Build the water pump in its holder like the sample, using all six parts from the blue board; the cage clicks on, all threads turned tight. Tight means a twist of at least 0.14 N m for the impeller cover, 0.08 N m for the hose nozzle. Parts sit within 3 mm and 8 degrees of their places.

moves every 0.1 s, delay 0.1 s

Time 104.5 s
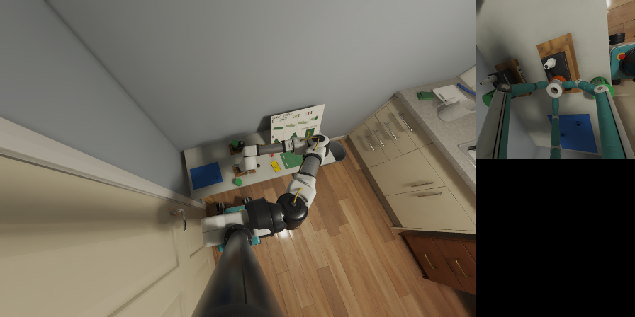C569 R506780345487595527447516417038t500474698i521512699m478512699e597678336

hold
hold
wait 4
R500495499
R499489498
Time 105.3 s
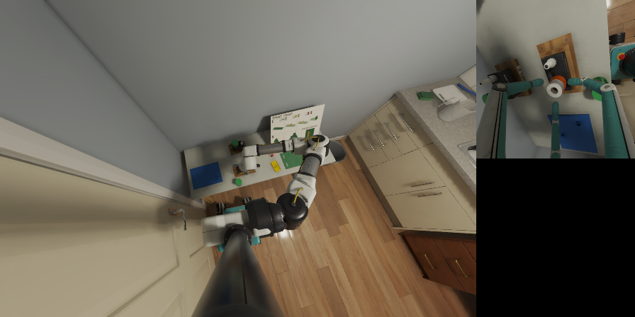C569 R506780345487595527447516417059t500464699i531518699m469518699e597678336

R499482495e504490500
R497479490500499500500e503489501
R495483481500492497500e498490505
R494490472500482494500e491492508
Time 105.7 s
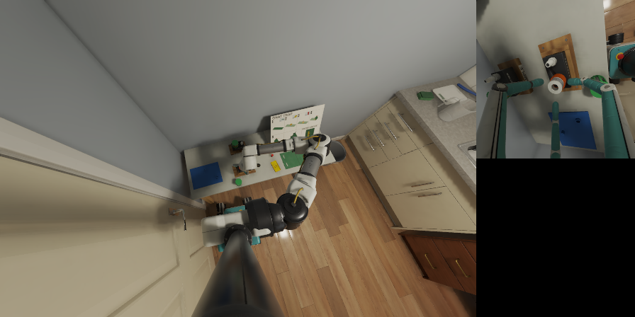C569 R505775344487595527447516417059t500464699i531518699m469518699e597676336

R492497467500468490500
R492502464500457487500
R492507464500449486500e474489517
R492510465499444486500e471487518
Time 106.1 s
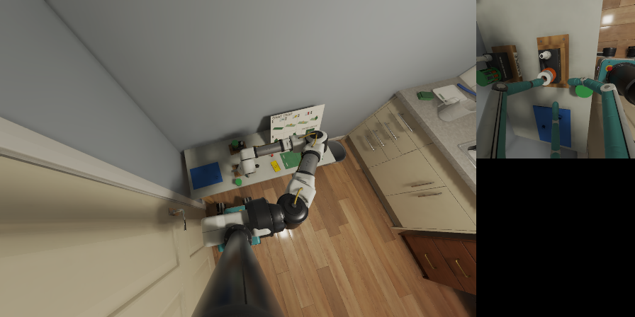C569 R503774335488596523474520405059t500464699i531518699m469518699e592674340

R492514467497442486500e467486519
R493517471496442486500e464488518
R494519477494442487500e463486517
R495519484493445488500
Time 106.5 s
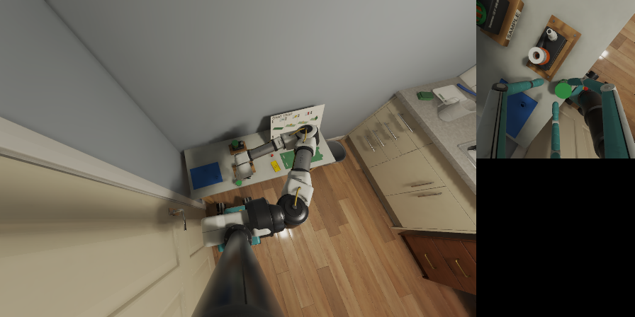C569 R501778324491599515537517409060t500464699i531518699m469518699e581670346

R496516491492454491500
R497511496492466493500
R498507498494479495500
hold
